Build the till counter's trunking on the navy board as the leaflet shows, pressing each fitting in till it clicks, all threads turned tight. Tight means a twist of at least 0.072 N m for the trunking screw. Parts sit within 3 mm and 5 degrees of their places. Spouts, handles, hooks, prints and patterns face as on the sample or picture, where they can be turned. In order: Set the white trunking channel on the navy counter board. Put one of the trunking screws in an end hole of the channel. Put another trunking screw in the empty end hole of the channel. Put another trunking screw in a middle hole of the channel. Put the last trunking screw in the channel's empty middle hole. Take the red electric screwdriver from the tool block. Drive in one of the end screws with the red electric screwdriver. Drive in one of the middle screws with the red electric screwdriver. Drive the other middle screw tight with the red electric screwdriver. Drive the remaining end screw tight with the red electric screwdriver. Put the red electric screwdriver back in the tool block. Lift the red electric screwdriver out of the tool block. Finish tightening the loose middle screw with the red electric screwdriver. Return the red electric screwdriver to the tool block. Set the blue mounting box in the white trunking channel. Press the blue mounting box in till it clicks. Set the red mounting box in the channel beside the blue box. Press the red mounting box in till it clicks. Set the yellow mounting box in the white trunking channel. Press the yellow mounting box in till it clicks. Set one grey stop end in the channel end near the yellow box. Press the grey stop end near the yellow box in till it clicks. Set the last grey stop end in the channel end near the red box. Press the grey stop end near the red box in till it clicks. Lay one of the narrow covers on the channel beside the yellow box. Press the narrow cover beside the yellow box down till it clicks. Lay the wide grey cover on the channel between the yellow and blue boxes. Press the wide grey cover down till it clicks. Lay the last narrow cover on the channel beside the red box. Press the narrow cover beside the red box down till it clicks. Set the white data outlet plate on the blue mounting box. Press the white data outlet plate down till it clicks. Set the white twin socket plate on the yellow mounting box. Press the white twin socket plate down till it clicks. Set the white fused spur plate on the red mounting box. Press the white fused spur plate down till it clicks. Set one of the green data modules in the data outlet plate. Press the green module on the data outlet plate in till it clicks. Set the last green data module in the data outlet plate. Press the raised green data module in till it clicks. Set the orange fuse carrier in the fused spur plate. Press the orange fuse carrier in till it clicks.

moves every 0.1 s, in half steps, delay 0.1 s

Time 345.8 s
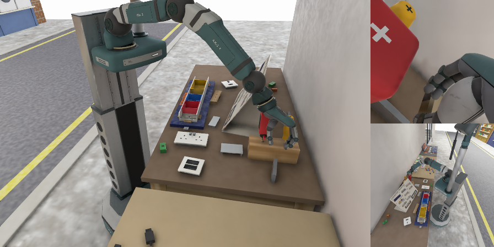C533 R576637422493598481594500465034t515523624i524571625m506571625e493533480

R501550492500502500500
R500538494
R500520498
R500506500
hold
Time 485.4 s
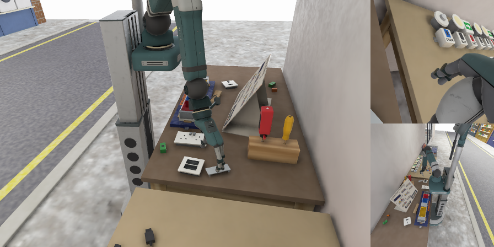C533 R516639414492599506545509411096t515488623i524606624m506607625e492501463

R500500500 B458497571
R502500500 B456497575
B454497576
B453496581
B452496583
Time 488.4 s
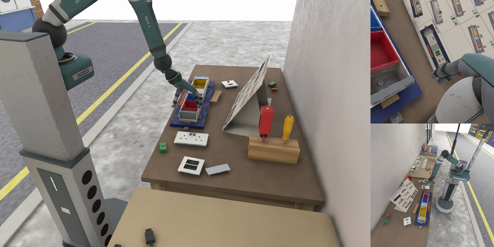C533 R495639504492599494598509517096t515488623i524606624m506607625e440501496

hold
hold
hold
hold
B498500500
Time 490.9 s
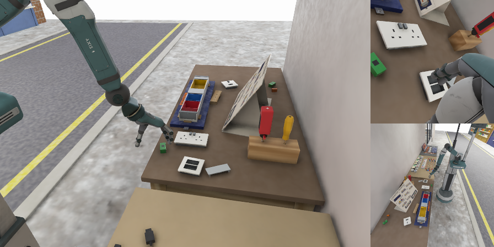C533 R464639434492599493595509530096t515488623i524606624m506607625e411501418

hold
hold
hold
hold
hold
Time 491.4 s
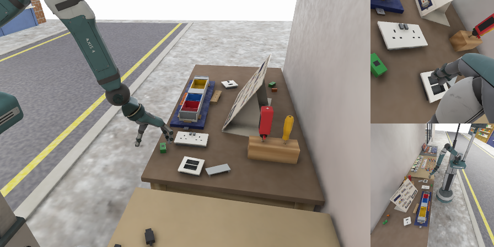C533 R464639434492599493595509530096t515488623i524606624m506607625e411501418

R520506497499500498500 B500500500
R544512493499502498500
R568520489499504498500
R586524487499504496500
R595526486498502494500
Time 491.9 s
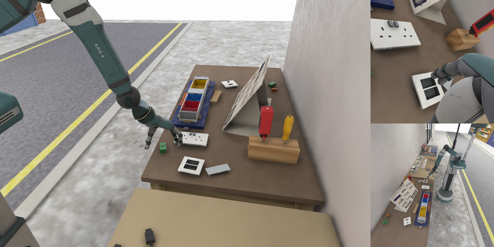C533 R477643432494600493596508528096t515488623i524606624m506607625e416509416

R598526484500502494500
R600528484500502494500
R598528484498502494500
R598528484497502492500
R598528484499502492500
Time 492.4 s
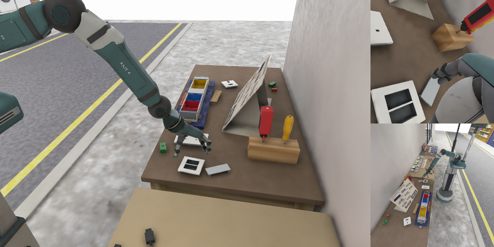C533 R501649429497600491596505527096t515488623i524606624m506607625e423523414

R589524488
R579520489498500494500
R562516491498500494500
R544514493
R524508496
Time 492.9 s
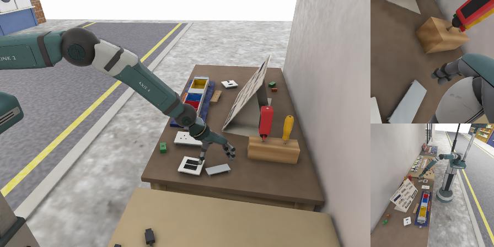C533 R522655426501599490597501526096t515488623i524606624m506607625e427544412

hold
hold
hold
R500516506499498498500
R501532510
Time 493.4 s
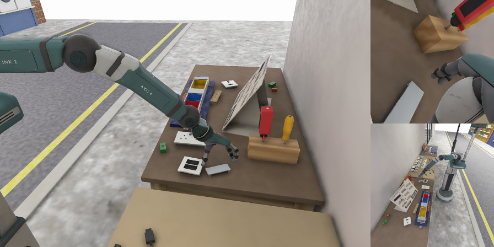C533 R524656426502599490597501526096t515488623i524606624m506607625e428548411

R501544510499498498500
R500546506499498498500
R499540503499498498500
R498528501
R498514501
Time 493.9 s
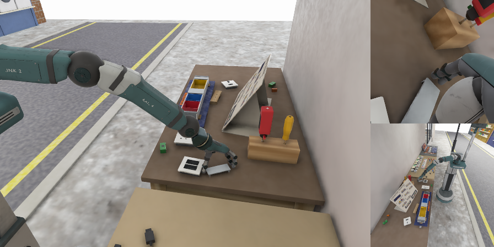C533 R524667427504599489596500528096t515488623i524606624m506607625e427559412

hold
R500500500
hold
Rt500510501i500495501m500495500
hold
Rt500509501i500495500m500494500
Rt500502501i500503499m500494500
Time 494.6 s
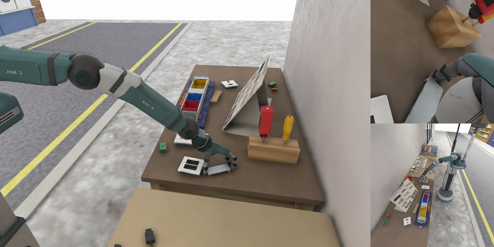C533 R524668427504599489596499528093t515494624i524601626m506603625e427561412

Rt500501501m500494500
Rm500495500
Rt500505501i500502499m500499500
Rt500510501i500499500m500498500
hold
Rm500496500
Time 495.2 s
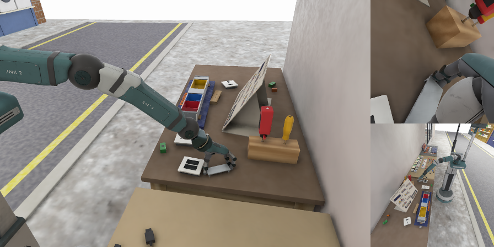C533 R524668427504599489596499528090t515494624i524600626m506598625e427561412

hold
hold
R500484500i500501500
R500466500
R500452500
R499452498
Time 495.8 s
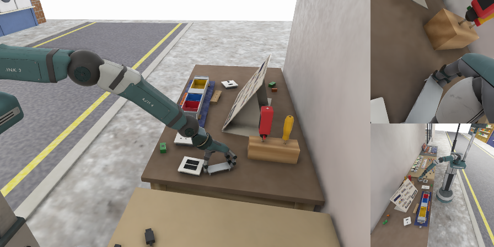C533 R524665427504599489596499528090t515495624i524601626m506598625e427557412

R500468500
Ri500498501
hold
hold
R486492486500502500500
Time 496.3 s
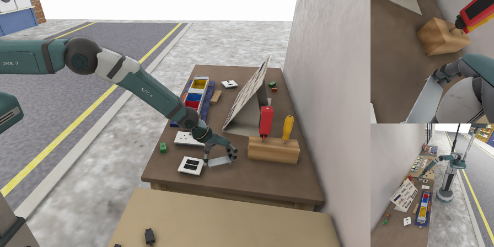C533 R524658427504599489596499528090t515496624i524601626m506599625e428550412

R472484469500504500500
R458472453500506500500
R448468442500508500500
R441464434500510500500
R440462432500510500500
